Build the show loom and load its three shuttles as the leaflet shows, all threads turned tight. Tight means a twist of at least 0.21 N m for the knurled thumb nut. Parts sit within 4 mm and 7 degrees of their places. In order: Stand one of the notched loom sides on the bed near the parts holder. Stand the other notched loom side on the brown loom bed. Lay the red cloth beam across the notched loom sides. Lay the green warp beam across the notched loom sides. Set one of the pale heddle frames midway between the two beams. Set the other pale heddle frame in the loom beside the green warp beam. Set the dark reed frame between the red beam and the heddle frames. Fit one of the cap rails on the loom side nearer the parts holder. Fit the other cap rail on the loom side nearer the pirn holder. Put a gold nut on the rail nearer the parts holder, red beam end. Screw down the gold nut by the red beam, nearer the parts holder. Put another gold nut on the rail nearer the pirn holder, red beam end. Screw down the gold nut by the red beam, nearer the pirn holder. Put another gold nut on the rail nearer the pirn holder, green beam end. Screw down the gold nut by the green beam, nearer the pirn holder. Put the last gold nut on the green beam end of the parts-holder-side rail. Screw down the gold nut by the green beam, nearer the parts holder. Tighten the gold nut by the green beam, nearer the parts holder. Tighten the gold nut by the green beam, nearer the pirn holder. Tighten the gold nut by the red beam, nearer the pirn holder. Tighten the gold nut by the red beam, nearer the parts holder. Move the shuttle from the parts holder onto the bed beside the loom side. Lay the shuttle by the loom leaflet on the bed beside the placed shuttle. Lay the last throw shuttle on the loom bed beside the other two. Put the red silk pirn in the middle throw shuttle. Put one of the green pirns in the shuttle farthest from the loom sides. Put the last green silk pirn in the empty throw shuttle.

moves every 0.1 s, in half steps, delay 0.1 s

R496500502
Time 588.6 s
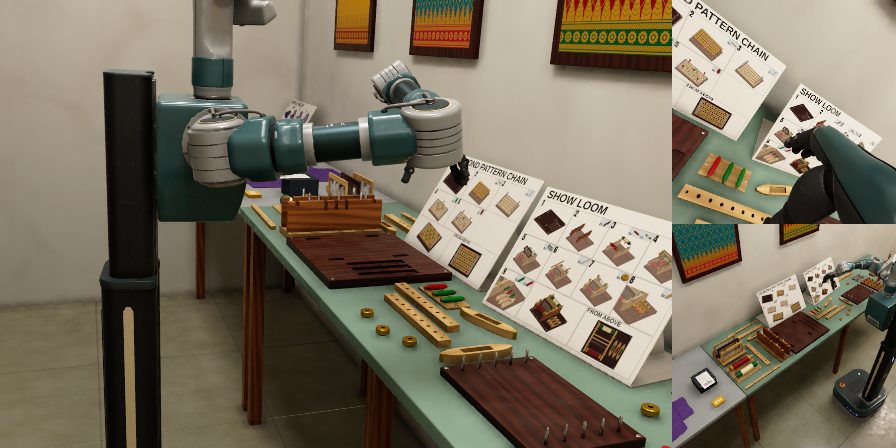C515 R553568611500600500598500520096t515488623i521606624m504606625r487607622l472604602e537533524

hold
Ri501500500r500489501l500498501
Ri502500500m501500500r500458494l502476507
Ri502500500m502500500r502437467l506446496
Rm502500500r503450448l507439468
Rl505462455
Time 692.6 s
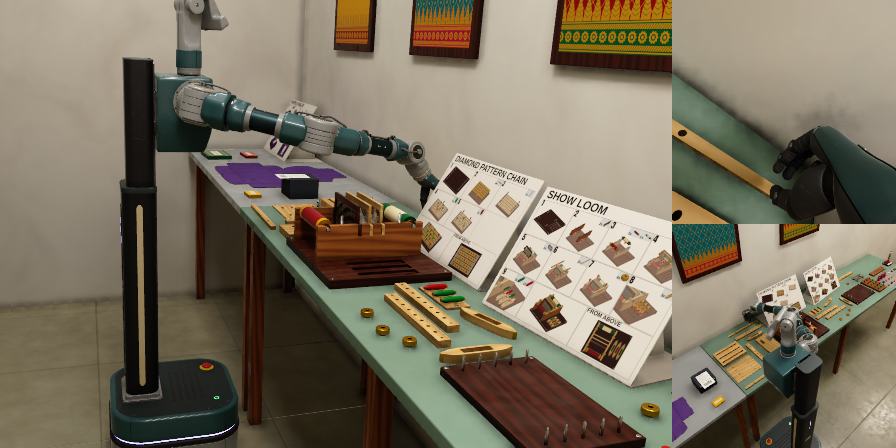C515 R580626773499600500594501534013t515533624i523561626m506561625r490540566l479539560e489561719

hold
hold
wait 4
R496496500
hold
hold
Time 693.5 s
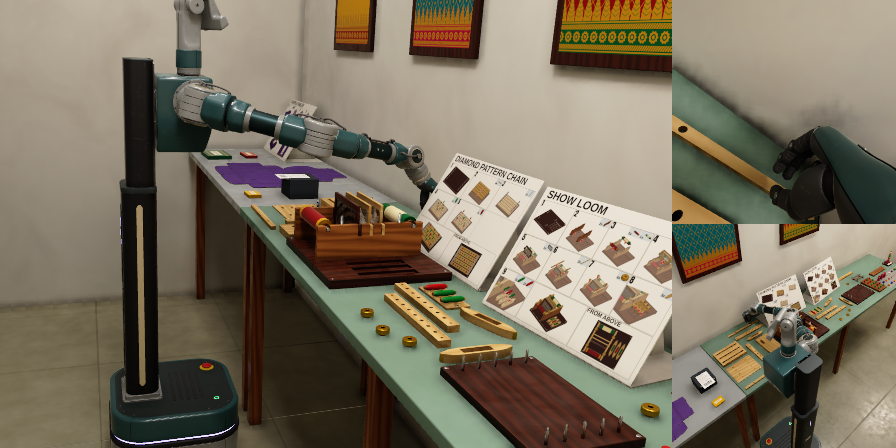C515 R580628773499600500594501534013t515533624i523561626m506561625r490540566l479539560e489563720

R496498502
R496500502t500496500i500503500m501503500
R496506502t500492500i500507500m501507500
R496512502m500507500
R496518502501498497500
R496522502
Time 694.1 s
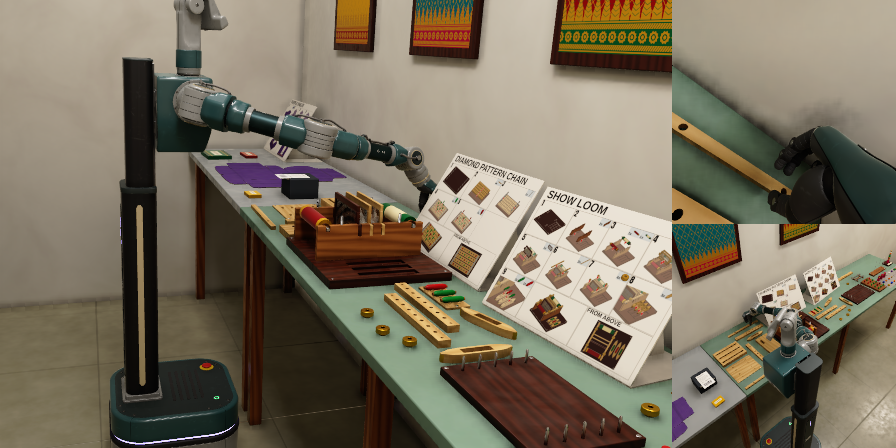C515 R580630773499600500594501534026t515526624i523567626m506568625r490540566l479539560e489564720

R496526500
R496524500
R496514502
hold
hold
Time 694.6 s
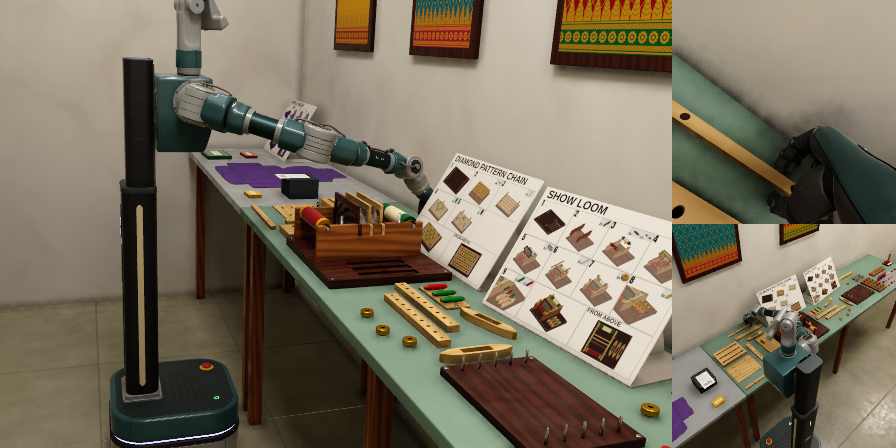C515 R580636773500600501594500535028t515525624i523568626m506568625r490540566l479539560e488567721

R496498500
Rt500502500i500496500m500497500
Rt500504500i500494500m500495500
Ri500494500m500495500
Rt500504501i500494500m500495500
Ri500494500m500495500
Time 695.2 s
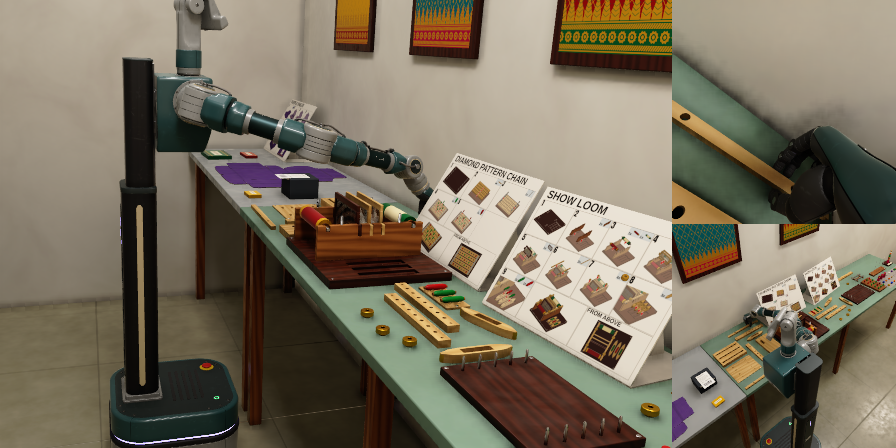C515 R580636772500600501594500535019t515529624i523562626m506564625r490540566l479539560e488567721

Rt500504500i500494500m500495500
Rt500506500i500497500m500495500
Rt500502499i500499499m500495500
Rt500505498i500495498m500499499
Rt501511497i499492498m500497498r500500499l500500498
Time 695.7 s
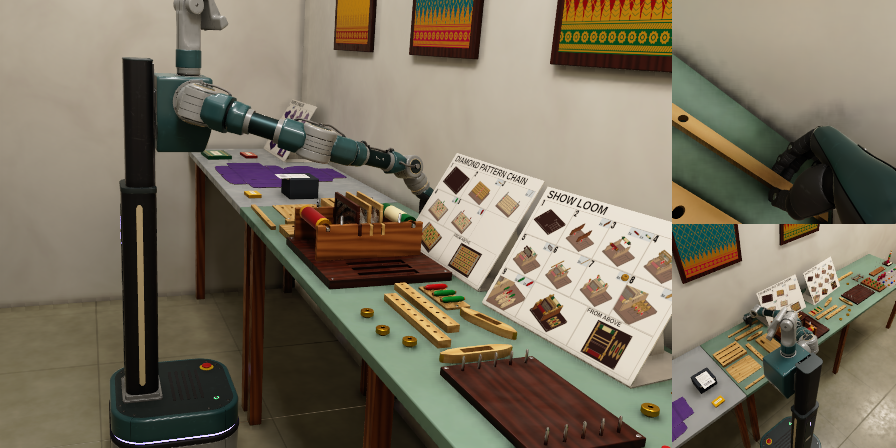C515 R580635772500600501594500535013t515530625i524558626m506558626r490540566l479539560e488567721

Rt501517495i498491497m500495497r500500497l501500497
Rt502519494i498490497m500493497
R496496502r500500497l501501497
R496482500r500500497
R491462500l500500498
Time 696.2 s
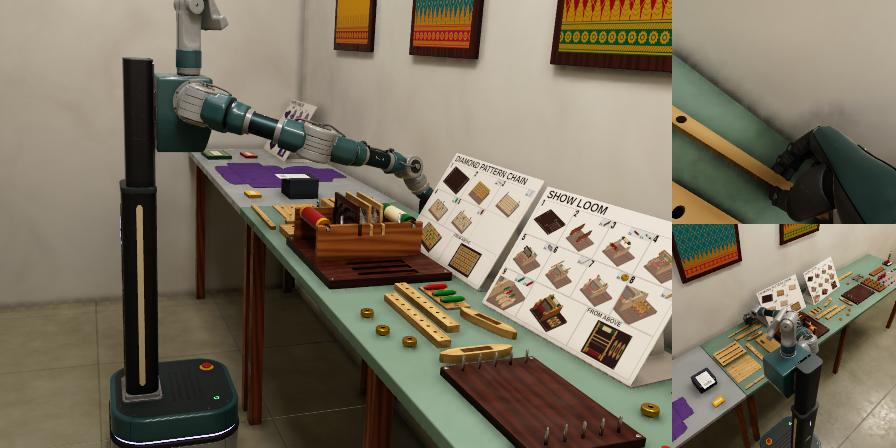C515 R580635773500600501594500535011t515532624i524557626m507558625r490540562l479540556e488567721

R476434495r500500497l500500498
R460416489e496454436
R446404482r500501497l500501498e488446422
R439400481e486450428
R435400480e481456432
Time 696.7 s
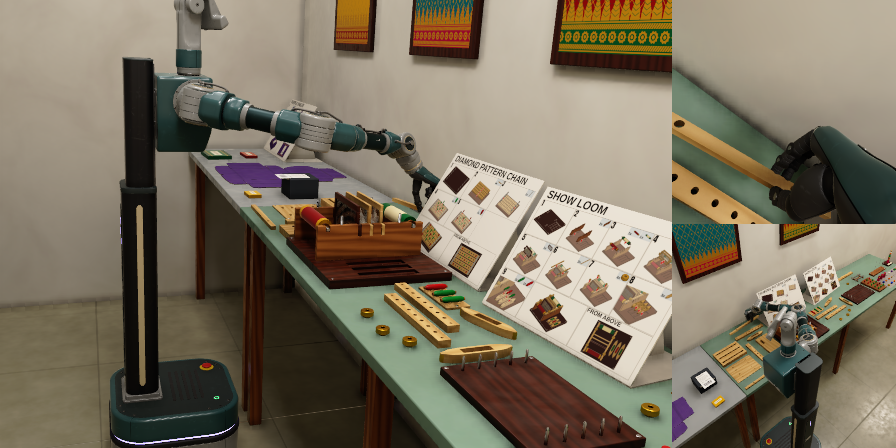C515 R572617770501600501594499535011t515532624i524557626m507558625r490540558l479541553e487558708

R435400480r500501498l500501498e477458436
R437400480
R437400480
R431404478499494503500i497489496m499492496r499502499
R427410473501488502500
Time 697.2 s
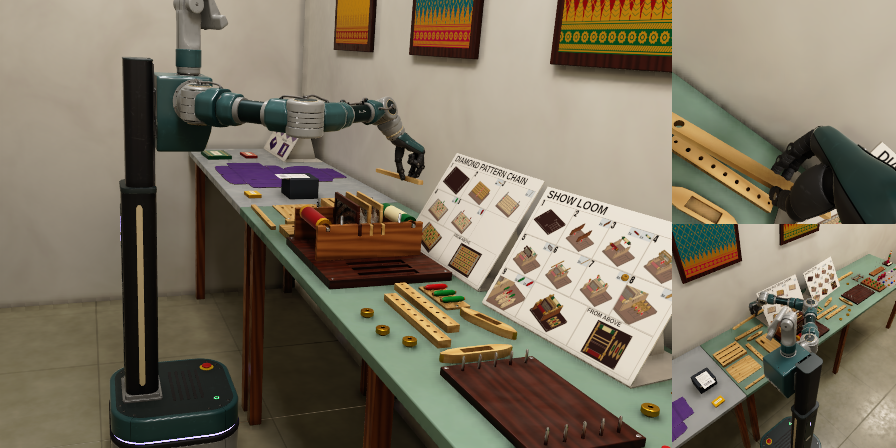C515 R556592764501600500594499535011t515532624i524557626m507558625r490541556l478542551e481547691

R419420463501478502500e454474435
R414430457501470502500e450480435
R413446455498464501500e442490432
R415456454498460501500e443498440
R417464455501458502500e440498443
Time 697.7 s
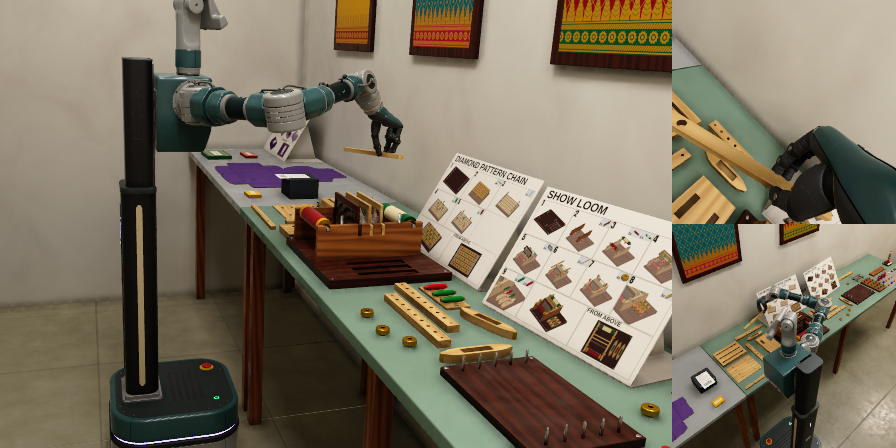C515 R536575753501600500583499555011t515532624i524557626m506557625r490543556l478542551e469541675

R419464454501458502500e440502448
R422464456501458502500
R426464456501458502500
R434464459501458502500
R438466462500458500500
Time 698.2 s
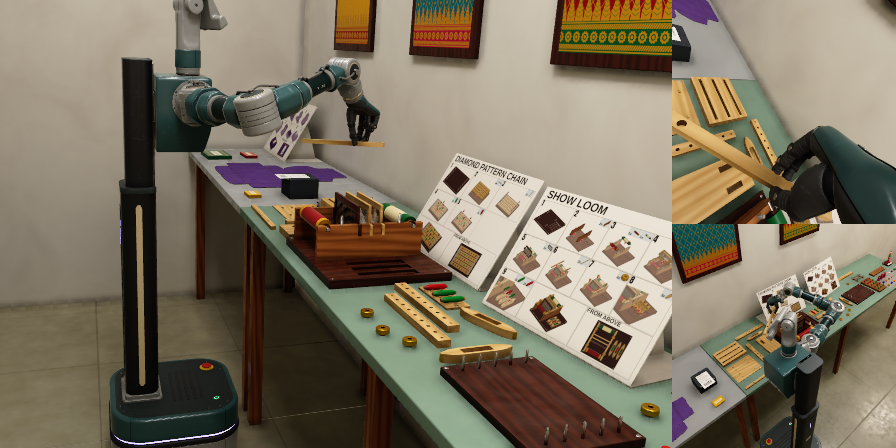C515 R516566741500600500558499581011t515532624i524557626m506557625r490543556l478542551e454542662

R443464464500458500500
R451466467501462502500
R469476479501474502500
hold
hold
